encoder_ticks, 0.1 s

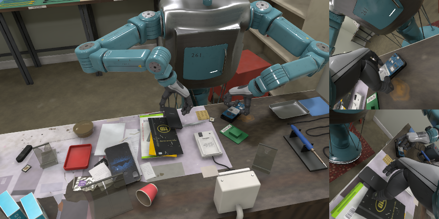R joints 99 55 -76 119 97 -80 -30, 463 -195 58, 3 -29 -96, -4 96 -29, 69, tips 15 5 124, 21 89 125, 4 89 125. L joints 89 31 -75 99 110 -79 -80, 459 50 10, 8 -14 -99, 78 63 -3, 25, tips 16 -19 106, 17 -74 107, 6 -43 68. Torso joints 127. Base. Camera 1172 -288 646, -77 7 -63, 13 99 -5
3175,2672,1181,3401,3156,1138,1708,69,15,5,124,21,89,125,4,89,125,3056,2400,1193,3175,3296,1146,1135,25,16,-19,106,17,-74,107,6,-43,68,127,0,0,2048

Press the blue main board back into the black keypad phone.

3175,2672,1181,3401,3156,1138,1708,69,15,5,124,21,89,125,4,89,125,3048,2400,1190,3172,3289,1150,1129,10,16,-22,106,17,-70,106,6,-43,67,127,0,0,2048
